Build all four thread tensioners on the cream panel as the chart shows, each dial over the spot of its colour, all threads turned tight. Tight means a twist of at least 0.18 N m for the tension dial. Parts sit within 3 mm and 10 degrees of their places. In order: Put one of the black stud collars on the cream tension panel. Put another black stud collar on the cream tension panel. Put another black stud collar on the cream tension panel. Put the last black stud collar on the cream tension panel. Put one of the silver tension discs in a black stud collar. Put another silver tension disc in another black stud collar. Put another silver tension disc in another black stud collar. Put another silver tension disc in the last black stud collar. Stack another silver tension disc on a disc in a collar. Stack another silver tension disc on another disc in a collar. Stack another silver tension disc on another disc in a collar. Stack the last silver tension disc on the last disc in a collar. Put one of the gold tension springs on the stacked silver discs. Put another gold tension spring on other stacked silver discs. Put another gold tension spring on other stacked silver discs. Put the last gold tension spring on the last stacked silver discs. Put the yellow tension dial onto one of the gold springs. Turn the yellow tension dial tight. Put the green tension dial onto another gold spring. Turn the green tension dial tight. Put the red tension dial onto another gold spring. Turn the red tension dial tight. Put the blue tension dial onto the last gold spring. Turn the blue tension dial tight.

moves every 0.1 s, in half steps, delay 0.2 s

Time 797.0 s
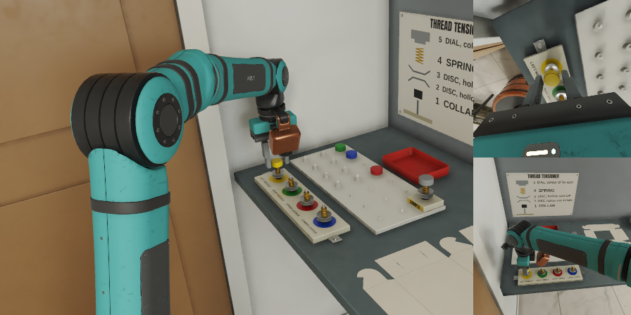C526 R510639516500600500597500525037

R511438507502474500500
R530432518502436501500
R549450531501400498500
R561476541501374498500
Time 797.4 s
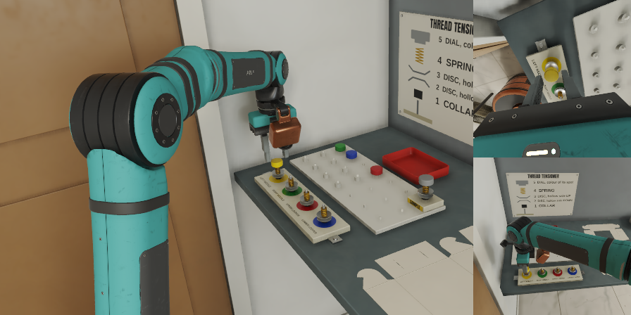C526 R510633517500600500595500531037

R567500544501362498500
R570512547500356500500
R580520553500358500500
R591524560500360500500
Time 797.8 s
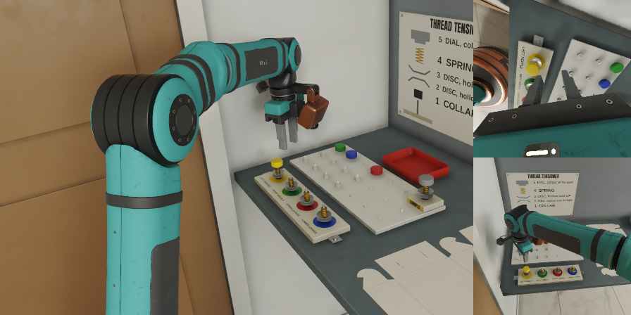C526 R520630523500600500556500583037

R604530567501378498500
R614532573502406498500
R615532575502440498500
R615532575
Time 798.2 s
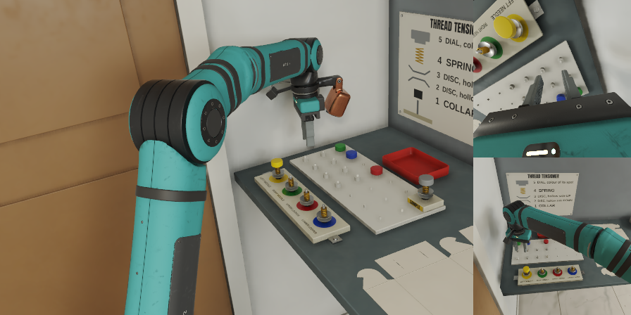C526 R534634533500600500485500599037

R598532564500488500500
R571532547
R541528527
R519520511
